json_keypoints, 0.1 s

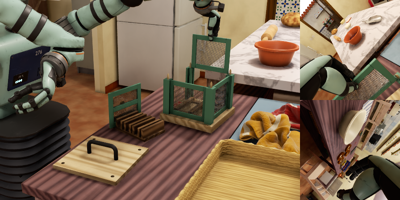R 475 -375 240, -49 -80 -34, 87 -48 -12, 33, tips 12 16 104, 18 62 105, 3 62 105. L 673 325 268, -1 5 -100, -6 -100 -5, 1, tips 12 -32 104, 17 -46 105, 3 -47 105. Base. Camera 1099 -942 564, -43 82 -37, 89 47 0
{"right": {"points": [533.9, -279.3, 280.4, 451.7, -362.8, 243.3, 497.4, -388.2, 236.7], "thumb": [12.4, 16.5, 104.5], "index": [17.5, 61.9, 105.2], "middle": [3.4, 61.8, 105.5]}, "left": {"points": [673.6, 319.0, 387.9, 672.1, 314.5, 267.5, 673.3, 335.9, 268.6], "thumb": [12.1, -32.5, 104.0], "index": [17.3, -46.0, 105.4], "middle": [3.2, -47.1, 105.2]}, "base": [0.0, 0.0, 0.000]}

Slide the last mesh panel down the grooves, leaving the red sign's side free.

{"right": {"points": [533.5, -279.5, 280.4, 451.4, -362.9, 243.4, 497.1, -388.4, 236.8], "thumb": [12.8, 16.8, 104.5], "index": [18.2, 61.4, 105.2]}, "left": {"points": [673.4, 319.1, 382.4, 672.0, 315.2, 262.1, 673.2, 335.1, 263.1], "thumb": [12.8, -42.4, 100.4], "index": [16.9, -38.4, 102.5], "middle": [3.6, -43.2, 103.2]}}
